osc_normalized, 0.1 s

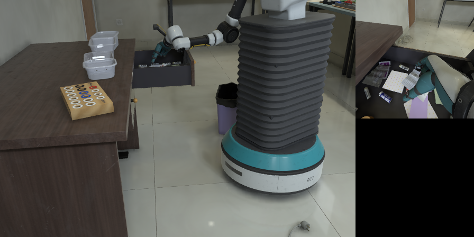R 464 -499 649, 50 -27 -82, -47 -88 1, 69, tips 15 -11 124, 16 103 125, 6 44 74, -10 40 66, -22 39 59. Base. Camera 1290 1174 1141, -45 -78 -42, -86 51 -3

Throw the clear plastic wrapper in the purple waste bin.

[0.000, 0.000, 0.000, 0.000, 0.000, 0.000, -0.42, 0.000, 0.000, 0.000, 0.000, 0.000, 0.000, 0.000, 0.000, 0.000, 0.000, 0.000, 0.000, 0.000, 0.000, 0.000, 0.000, 0.000, 0.000]
